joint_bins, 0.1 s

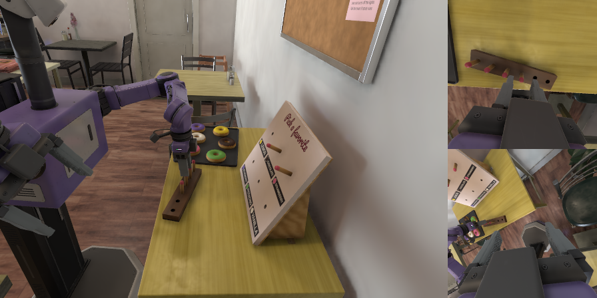R joints 153 93 83 112 1 -149 111, 339 -394 372, 36 32 -88, -20 -89 -40, 94. L joints 102 31 88 108 -49 -109 111, 451 50 131, 9 0 -100, -2 -100 -1, 37. Torso joints 622. Camera 594 -702 658, -2 87 -50, 100 5 5

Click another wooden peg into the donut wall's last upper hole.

128 128 128 128 128 128 128 255 126 128 127 128 127 130 126 102 128
